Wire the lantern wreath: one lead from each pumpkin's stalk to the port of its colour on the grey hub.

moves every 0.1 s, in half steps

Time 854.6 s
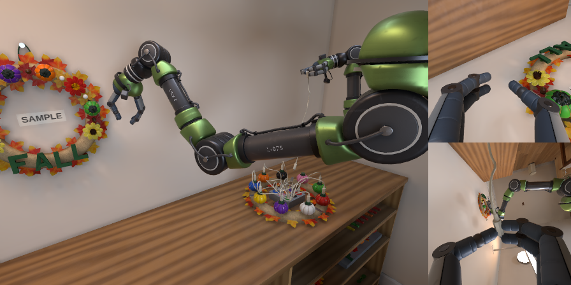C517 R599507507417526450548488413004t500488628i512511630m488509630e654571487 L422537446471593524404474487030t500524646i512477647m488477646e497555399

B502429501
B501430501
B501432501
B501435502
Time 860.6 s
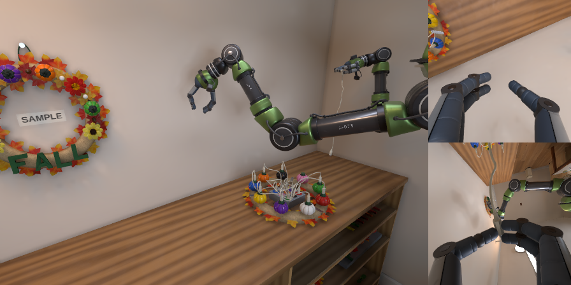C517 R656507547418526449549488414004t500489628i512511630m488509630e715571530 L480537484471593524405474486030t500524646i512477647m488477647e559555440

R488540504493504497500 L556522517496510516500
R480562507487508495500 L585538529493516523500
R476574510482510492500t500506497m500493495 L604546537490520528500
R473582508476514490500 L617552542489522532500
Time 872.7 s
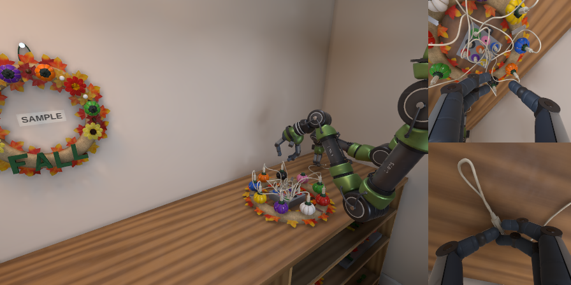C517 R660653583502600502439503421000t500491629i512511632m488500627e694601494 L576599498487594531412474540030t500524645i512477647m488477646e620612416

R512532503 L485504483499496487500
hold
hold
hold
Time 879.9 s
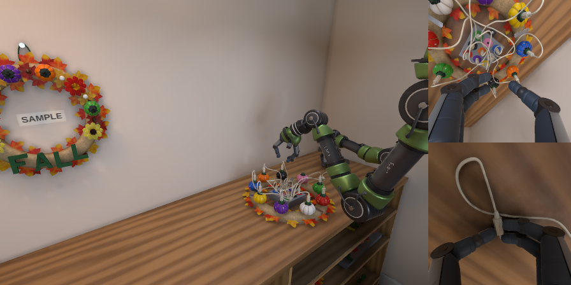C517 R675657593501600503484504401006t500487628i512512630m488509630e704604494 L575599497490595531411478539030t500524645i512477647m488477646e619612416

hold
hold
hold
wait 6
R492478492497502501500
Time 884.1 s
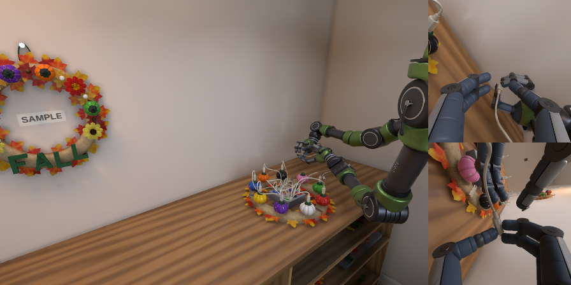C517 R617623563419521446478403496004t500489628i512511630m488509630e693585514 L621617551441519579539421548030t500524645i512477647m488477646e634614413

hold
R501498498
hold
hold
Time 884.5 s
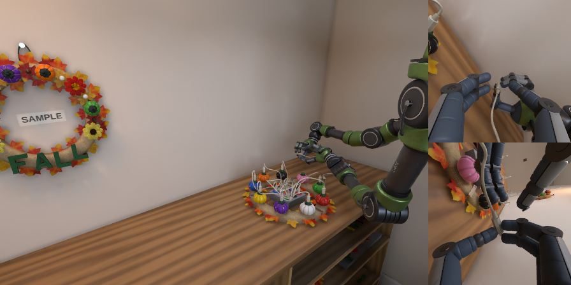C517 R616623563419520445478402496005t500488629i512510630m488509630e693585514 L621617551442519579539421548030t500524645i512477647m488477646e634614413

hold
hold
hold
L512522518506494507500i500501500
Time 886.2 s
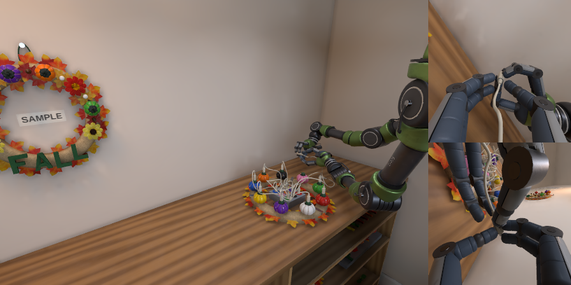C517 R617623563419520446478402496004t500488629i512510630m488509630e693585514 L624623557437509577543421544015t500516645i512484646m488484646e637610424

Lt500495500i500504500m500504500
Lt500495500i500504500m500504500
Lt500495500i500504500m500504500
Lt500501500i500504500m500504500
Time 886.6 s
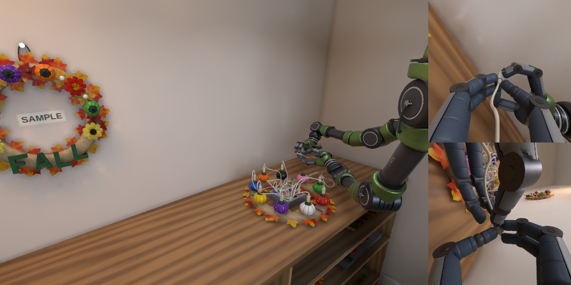C517 R616623563419520446478402496004t500488629i512510630m488509630e693585514 L624623557437509577543421544004t500510646i512489646m488489646e637610424

Li500504500m500504500
Li500499500m500505500
Lt500498500i500501500m500499500
Lt500493497i500504498m500502498
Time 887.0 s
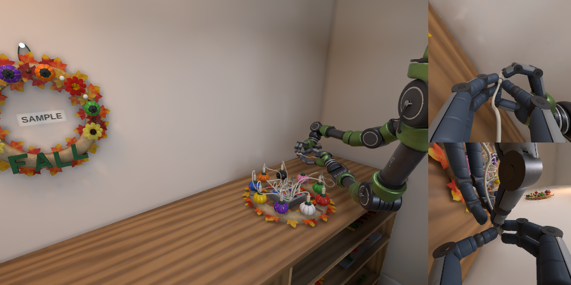C517 R617623563419520446478402496004t500488629i512510630m488509630e693585514 L624623557437509577543421544003t500512646i512490647m488494646e637610424

hold
Lt500495498
Li500504499m500501500
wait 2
L500498496
L500498496501500498500
hold
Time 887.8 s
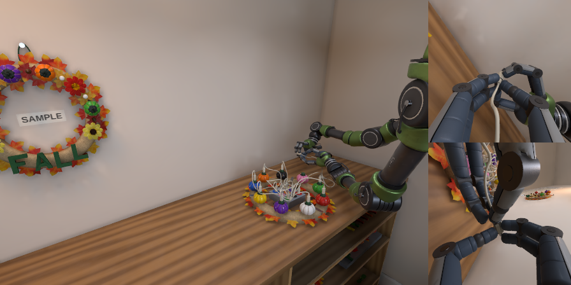C517 R616623563419520446478402496004t500488629i512510630m488509630e693585514 L624623557437509577543421544000t500509644i512491646m488495645e637610424

Li500505498
hold
Lm500501500
Lt500496499i500505498
Li500506497m500502499
Lt500494498i500507497m500502499
Lt500494497m500503499
Lt500493497i500508497m500503499
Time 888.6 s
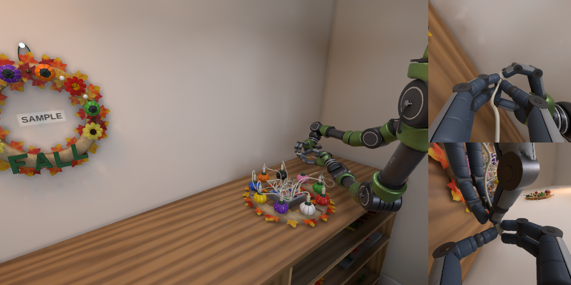C517 R616623563419520446478402496004t500488629i512510630m488509630e693585514 L624623557437509577542421544000t500508645i512492646m488497644e637610424

L499496497t500491496m500503499
L499496497500498500500t500491496m500503499
Lt500490495i500509496m500504498
L499498497t500490495i500510496m500505498
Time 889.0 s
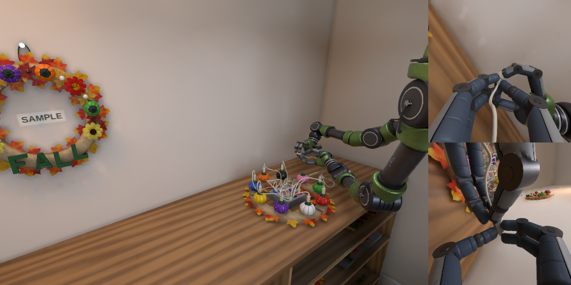C517 R616623563419520446478402496004t500488629i512510630m488509630e693585514 L624623557437509577542421544000t500507644i512492646m488498644e637610424

Lt500489495i500511496
L499498497t500488494i500512495m500505497
Lm500506497
Lt500487493i500513494
Lt500486493i500514494m500507497
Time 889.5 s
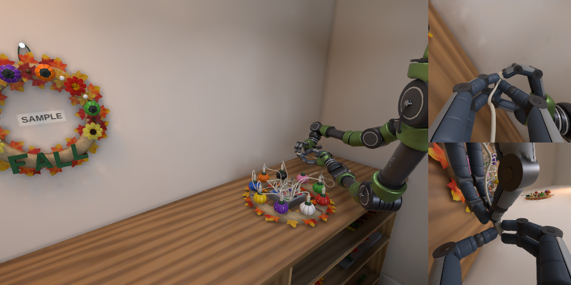C517 R616623563419520446478402496004t500488629i512510630m488509630e693585514 L624623557437509577542421544000t500506644i512491647m488499644e637610424

hold
Lt500485492i500515493m500508496
hold
Lt500485492i500516493m500508496
L499498497500502500500t500491495i500511495m500503498
Lt500502499i500501498m500493501
L501500498t500510502i500494500m500486503
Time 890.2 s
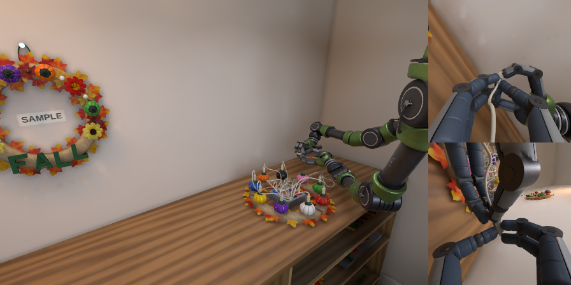C517 R617623563419520446478402496004t500488629i512510630m488509630e693585514 L624623557437510577542421544000t500507643i512491646m488498644e637610424

Lt500511502i500492500m500486503
Lt500511502i500492501
Lt500505501i500496500
Lt500501500i500499500
hold
Lt500499500
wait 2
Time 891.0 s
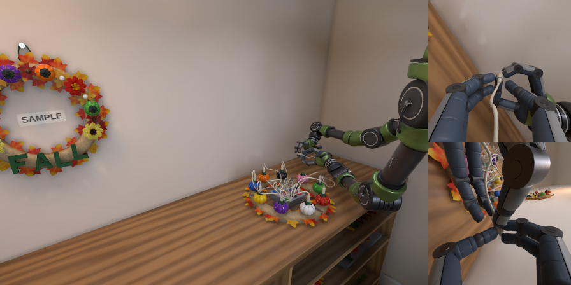C517 R617623563419520446478402496004t500488629i512510630m488509630e693585514 L624623557437510577542421544016t500517645i512484646m488484647e637610424

Lt500495500i500505500m500505500
hold
Lt500495500i500505500m500505500
Lt500495500i500505500m500505500
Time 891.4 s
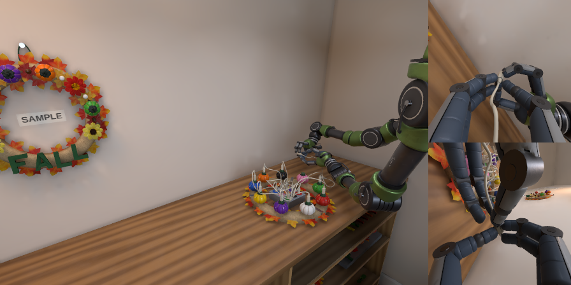C517 R617623563419520446478402496004t500488629i512510630m488509630e693585514 L624623557437510577542421544007t500512645i512489647m488489647e637610424

Lt500495500i500505500m500505500
Lt500495500i500505500m500505500
Lt500499499i500501499m500501499
Lt500495497i500505497m500503498
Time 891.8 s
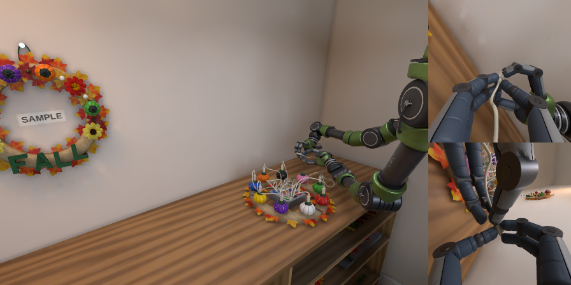C517 R616623563419520446478402496004t500488629i512510630m488509630e693585514 L624623557437510577542421544001t500509646i512490647m488493646e637610424

hold
Lt500493498i500506498m500504499
Li500507498m500504499
Lt500493498i500508498m500504499
Lt500493497i500509497
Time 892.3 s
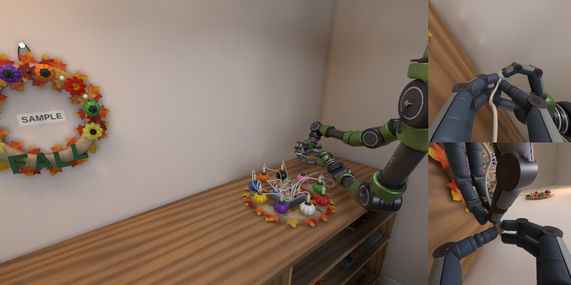C517 R616623563419520446478402496004t500488629i512510630m488509630e693585514 L624623557437509577542421544000t500507645i512491647m488496645e637610424

Lt500492496m500504498
Lt500491496i500510496m500504498
Rt500507496i500495497m500495498 Lm500505498
Lt500490495i500511495m500505498
hold
Rt500505497i500496498m500496498 Lt500488494i500512495m500506497
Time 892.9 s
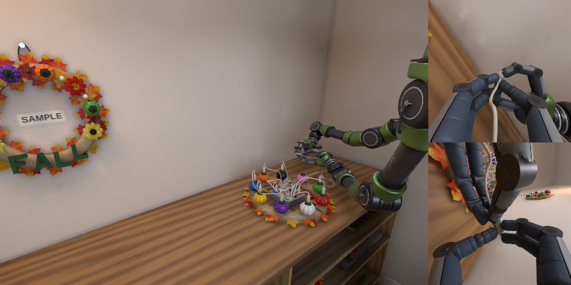C517 R616623563419520446478402496004t500489629i512510630m488509630e693585514 L624623557437510577542421544000t500506644i512491647m488498645e637610424

Rt500502499i500499499m500499499
Rt500499500i500501500m500501500 Lt500487493i500513494m500507496
Rt500498500i500502500m500502500
Rt500496500i500503500m500503500 Lt500486492i500515493m500508496
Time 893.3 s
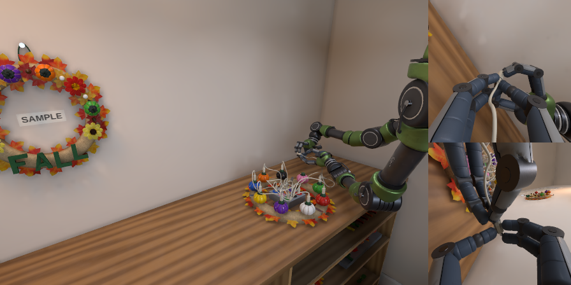C517 R617623563419520446478402496007t500487629i512512630m488510630e693585514 L624623557437510577542421544000t500506644i512491647m488499644e637610424

Rt500496500i500505500m500505500
Rt500494500i500506500m500508500 Lt500485492i500516493m500509496
Ri500505500 Lt500484491
Lt500483491i500517492m500509495
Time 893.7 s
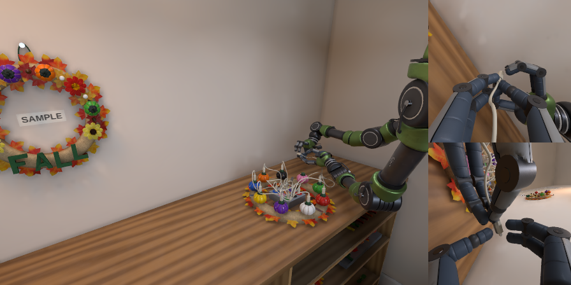C517 R617623563419520446478402496020t500481629i512518630m488518630e693585514 L624623557437510577542421544000t500505644i512491647m488499644e637610424

hold
Lt500482489i500518491m500510494
hold
R503498499 Lt500480488i500520490m500511494
R518494510
R537492520501500498500 L500496494500498500500
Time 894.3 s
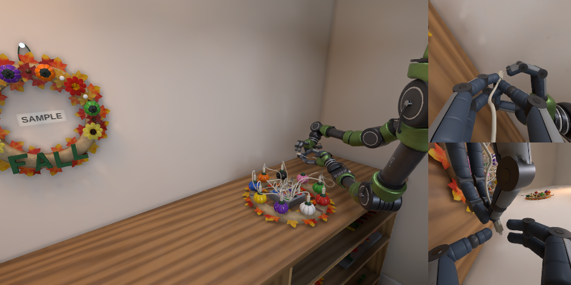C517 R617623563419520445478402496022t500480629i512519630m488519630e693584514 L624623557437510577542421544000t500505644i512491647m488500643e637610424

R545492517508498492500 L496492483496494490500t500478487i500522489m500513493
R545494506514496486500 L491488470492488482500
R536496491519494480500 L483484458488484471500
R527498483523492477500 L477482451486480466500
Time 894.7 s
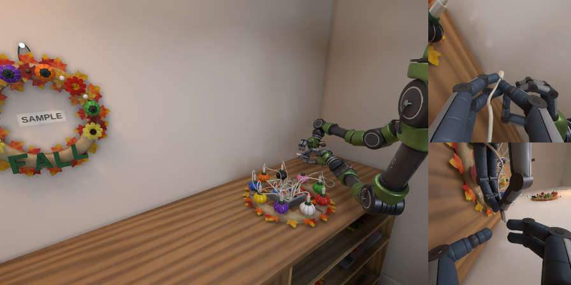C517 R624622566421528446473404490022t500480629i512519630m488519630e696586514 L623622554434517574534420549000t500505644i512491647m488501643e637611420

R517500479525490476500 L473480450484480461500
R513502479526490474500 L469480450483478458500
R511502479526490474500 L468480452483478458500
R509502478526490474500 L465480453482476456500
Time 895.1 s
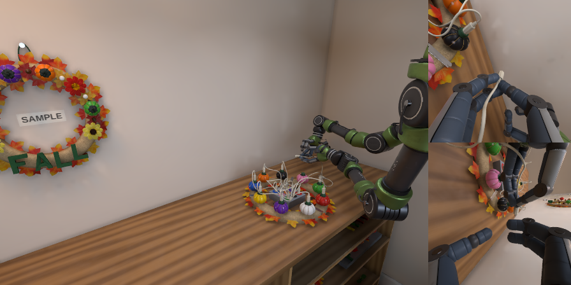C517 R627623563429546447461411476022t500480629i512519630m488519630e695590509 L618620546432537563510419558000t500505644i512491647m488501643e636613416

R508502475526490474500 L465480453482476456500
R507502477527490472500 L463482452482476456500
R506502476527490472500 L462482450481476457500
R506504476527490472500 L462482450481476457500
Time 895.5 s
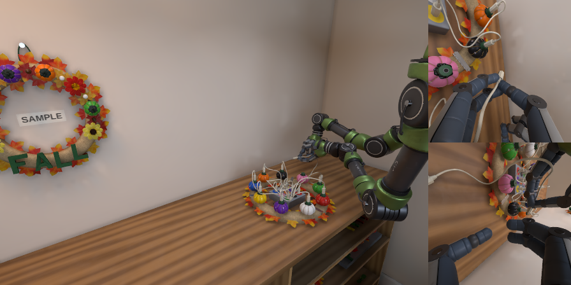C517 R629624560441565452450424460022t500480629i512519630m488519630e693593505 L611617538437561548480427566000t500505644i512491647m488501643e635613415

R506504476528490475500 L460482451481476457500
R504506474526490474500 L460484451482478456500
R504506474526490474500 L460484451482478456500
R504506474526490474500 L458484450482476456500
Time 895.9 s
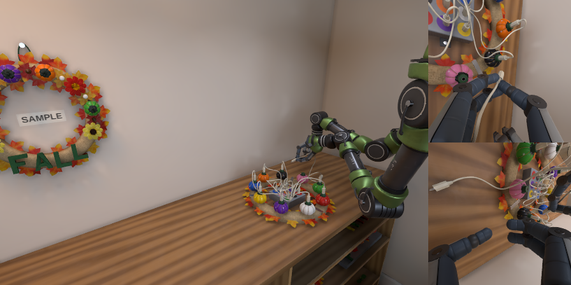C517 R630626556453578460442438447022t500480629i512519630m488519630e690595500 L605615530449579535456441568000t500505644i512491647m488501643e634612418

R504508474529490473500 L456484449481476457500
R504508474529490473500 L454484449481476457500
R502508475527490472500 L453484446481476457500
R503510473526490474500 L451486445481476457500
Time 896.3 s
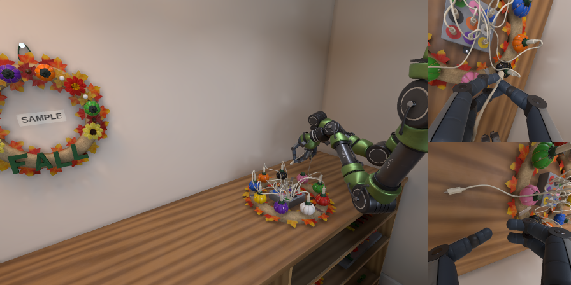C517 R631628553467590470438456435022t500480629i512519630m488519630e688598494 L598613522465592520435461566000t500505644i512491647m488501643e631611422

R502510475526492474500 L451486445482476456500
R503512473526492474500 L449488444482476456500
R503514473526490474500 L446488443482476456500
R501516472526490474500 L445490440481476457500
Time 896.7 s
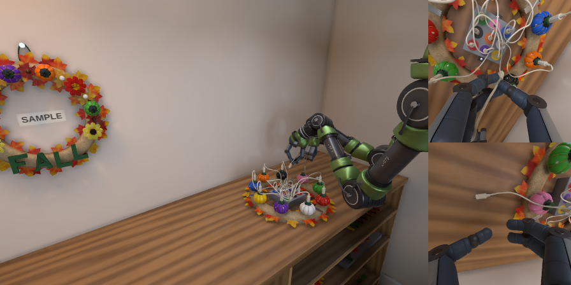C517 R631630550479596481436472428022t500480629i512519630m488519630e686601488 L592612514484598510422481560000t500505644i512491647m488501643e625609427

R503518473526490474500 L441494434481476457500
R503520473526490474500 L436498430480478459500
R503524473525492476500 L430508423483480463500
R503530473523492477500 L427520420487482469500
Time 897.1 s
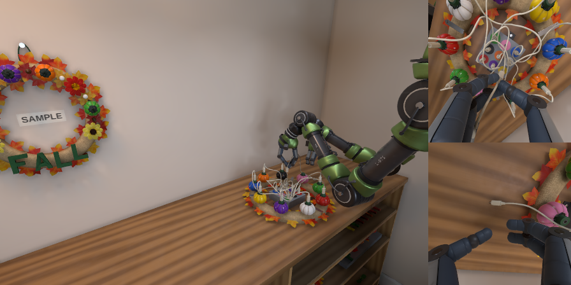C517 R632634546495600495438493422022t500480629i512519630m488519630e686604481 L581613502508600498413508549000t500505644i512491647m488501643e617607429

R502538475518494482500 L437540426491488479500
R503546477514496488500 L451554441
R504538484 L470546462
R504524491503498497500
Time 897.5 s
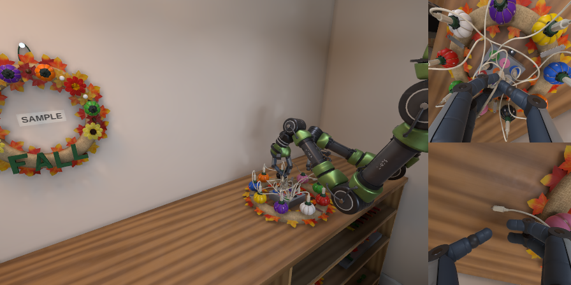C517 R632640543502600502440503420022t500480629i512519630m488519630e687606476 L574620493516599496412516545000t500505644i512491647m488501643e613609423

hold
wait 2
L501500498
hold
hold
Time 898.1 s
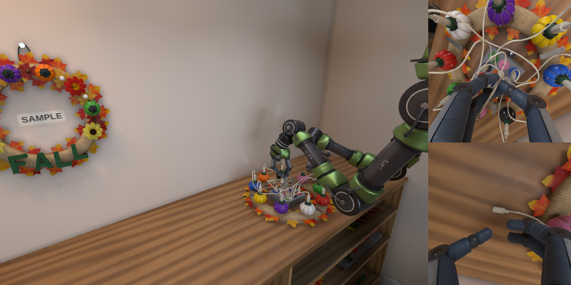C517 R632641543503600503440504420022t500480629i512519630m488519630e687606476 L573621493515599496412515545000t500505644i512491647m488501643e613609422

L503500499
R502498501
hold
hold
L503498499
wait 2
L497506503504500502500
L491516507506500502500
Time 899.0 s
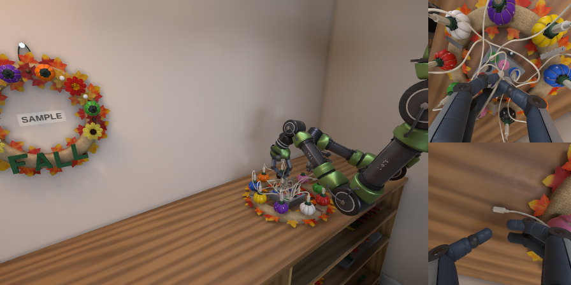C517 R632641543503600503440504420022t500480629i512519630m488519630e687606476 L573621493515599496412515545000t500505644i512491647m488501643e613609422

L491524507507500503500
L491528507
L494534504506500502500
L497540501
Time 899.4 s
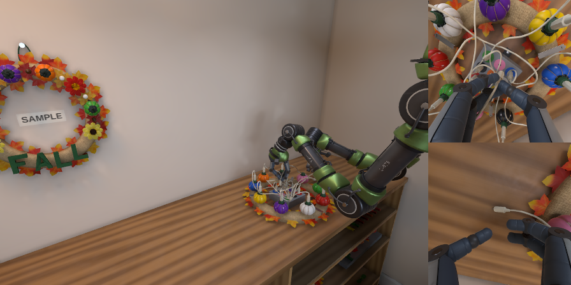C517 R632641543503600503440504420022t500480629i512519630m488519630e687606476 L572625494514599499412513546000t500505644i512491647m488501643e614610420

L501542498
L503538497
L506526496
L509516493
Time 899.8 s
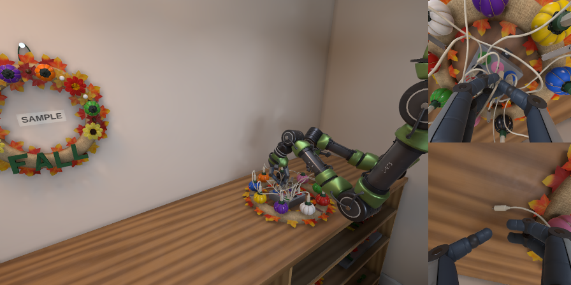C517 R632641543503600503440504420022t500480629i512519630m488519630e687606476 L572632494513599500412512546000t500505644i512491647m488501643e615612417

L515508491
L515504489
L514500493
L509500493
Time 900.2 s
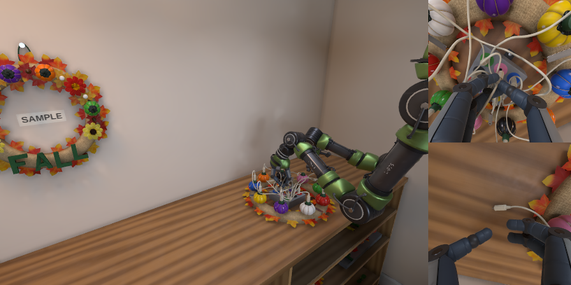C517 R632641543503600503440504420022t500480629i512519630m488519630e687606476 L574633493513599500412512546000t500505644i512491647m488501643e617612415

L506500496
hold
hold
hold
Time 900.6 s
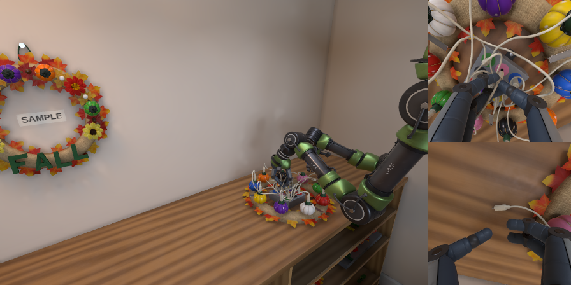C517 R632641543503600503440504420022t500480629i512519630m488519630e687606476 L574633493513599500412512546000t500505644i512491647m488501643e617613414

R503498497500490500500t500497500i500503500m500503500 L503498499498500499500
R505498498500478500500
R508498497502466501500 L502502501
R509498495502458501500 L502510501
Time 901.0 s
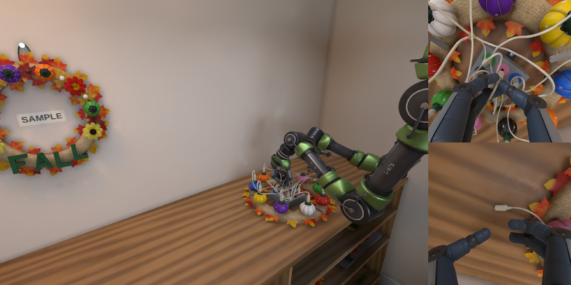C517 R633641543502600503447504415027t500478629i512521630m488521630e688607475 L574633493514599499412512546000t500505644i512491647m488501643e617612415

R509500493500454500500 L503516499
R509500495500452500500 L503518499
R510500496500450500500 L501514498
R510500496502448501500
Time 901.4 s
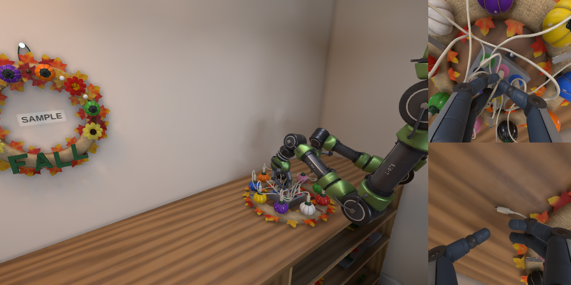C517 R634641542502600503471504405027t500477629i512522630m488522630e693610472 L574636493514599499412512546000t500505644i512491647m488501643e617613414

R510502496502448501500
R509502495500448500500
R509504495500450500500
R509504495500450500500
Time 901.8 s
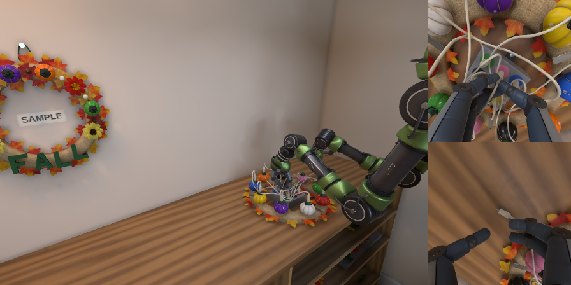C517 R635641542501600504498504400027t500477629i512522630m488522630e698612469 L574636493514599499412512546000t500505644i512491647m488501643e617613414

R509506495499450502500
R509506495501450503500
R509510495499452502500
R509514495502454501500
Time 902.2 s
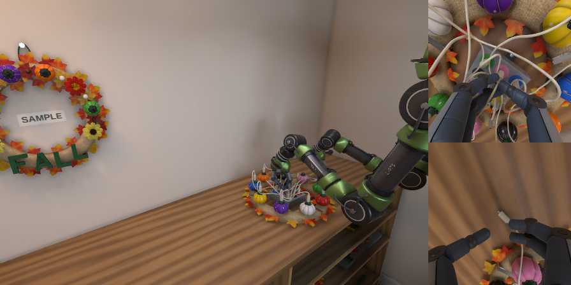C517 R636642541499600504525504403027t500477629i512522630m488522630e702614467 L574636493514599499412513546000t500505644i512491647m488501643e617613414

R508522497500458500500
R506528496500464500500
R503522497500476500500
R503514497
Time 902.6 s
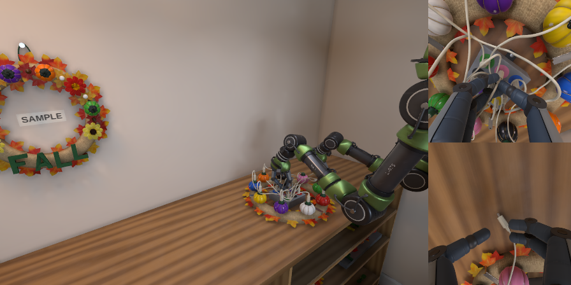C517 R637646541499600503543504410027t500477629i512522630m488522630e706614465 L574636493514599499412512546000t500505644i512491647m488501643e617613414

hold
hold
hold
hold
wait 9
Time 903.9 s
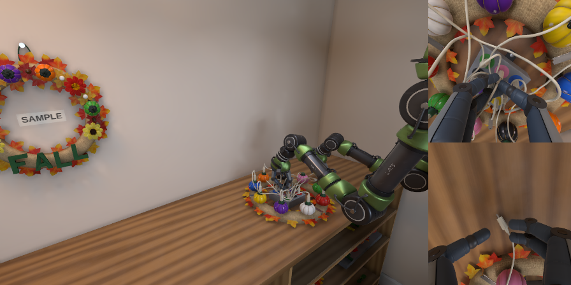C517 R637647540499600503546504411027t500477629i512522630m488522630e706615465 L574636493514599499412513546000t500505644i512491647m488501643e617613414

hold
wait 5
R501508498499490502500t500501500i500499500m500499500 L503508499499500502500
R502520496499482502500t500502500 L503518499
R502540494499480502500t500500501i500500501m500500501 L503528499497500501500
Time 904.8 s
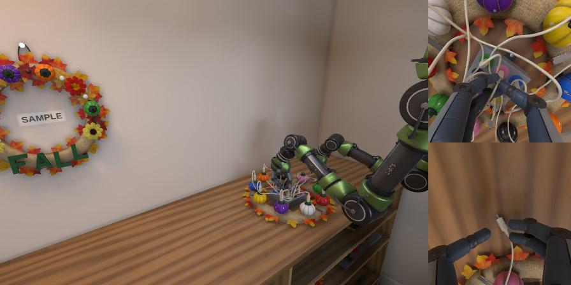C517 R637649540498600503551503414026t500478629i512521630m488521630e707615464 L574637493513599499412512546000t500505644i512491647m488501643e617613414

R500554496500484500500i500500501m500500501 L503534499497500501500
R499556497i500500501
R501548498500496500500i500500499m500499500
R500532500i500500499 L503516499
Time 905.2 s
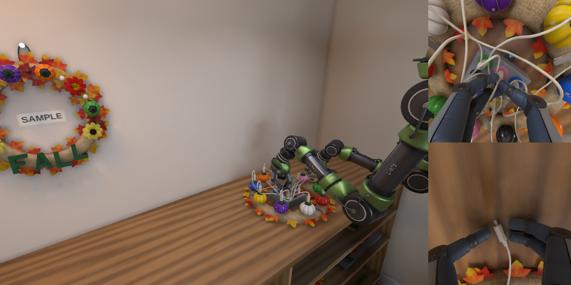C517 R637657540498600503556503417027t500478630i512521631m488521631e708615463 L574638493512599499412512546000t500505643i512490646m488501643e618613414

L503506497
L503500497
L503496497
L503496499
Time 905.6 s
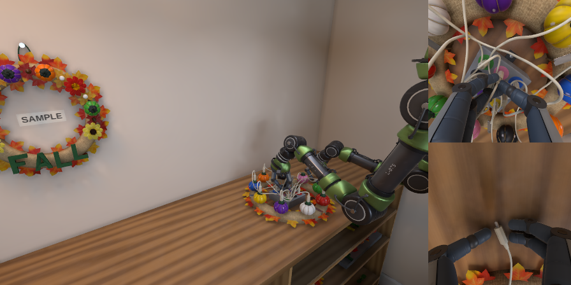C517 R637657540498600503556504417025t500479629i512521630m488521630e708615463 L574638493513599498412512546000t500505644i512491646m488501643e617613414

Ri500500501m500501501
hold
hold
R503504499495500507500t500504501i500496501m500496501 Lt500481489i500519491m500509495
R503504499489500515500 Lt500495496i500506496m500496500
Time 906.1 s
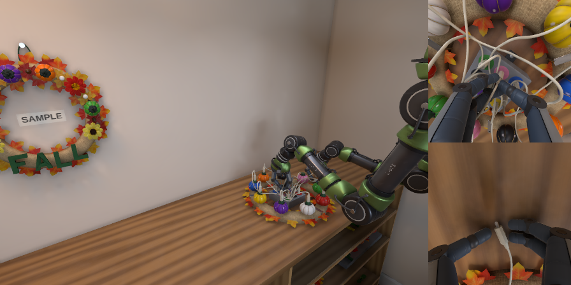C517 R637657540496600502556504417022t500480629i512520630m488519631e708615463 L574638493513599498412512546000t500505644i512491647m488501643e618613414

R503504499486500522500t500504500i500495500m500495500 Lt500513501i500492499m500481503
R503504497484500522500t500505500i500495500m500495499 Lt500519502i500486500m500477503
R503504497489500517500m500495500 Lt500521502i500485500m500476503
Rt500504501i500496501m500495500 L503498499t500515501i500491501m500480502
